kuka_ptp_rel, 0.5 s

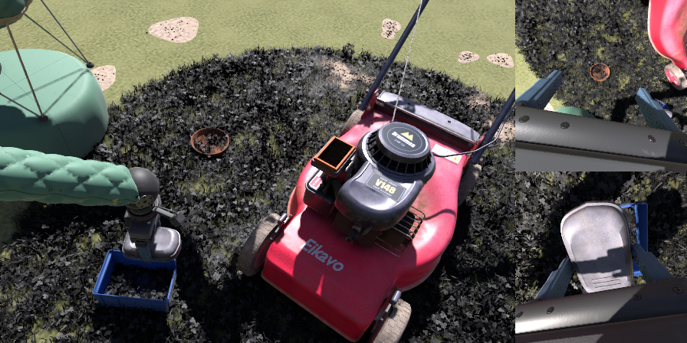R joints -2 87 -38 105 73 -52 35, 475 -669 211, 0 0 -100, -21 -98 0, 87. L joints 91 13 -83 74 89 -97 61, 882 -94 654, 0 0 -100, 0 -100 0, 110. Torso joints 244. Camera 600 -1197 1060, 16 64 -75, 99 -15 7

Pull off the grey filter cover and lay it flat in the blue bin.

R: PTP_REL {A1 -5.89, A2 2.10, A3 -4.80, A4 -0.17, A5 -3.17, A6 10.76, A7 4.24}
R: GRIP(77.0)
